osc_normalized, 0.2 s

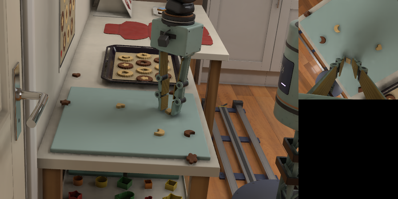R 562 334 839, 0 0 -100, 77 -64 0, 33. Camera 685 1638 1399, -4 -92 -39, -100 2 7

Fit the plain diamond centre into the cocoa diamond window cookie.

[0.000, 0.000, -0.004, 0.000, 0.000, 0.000, 0.79]
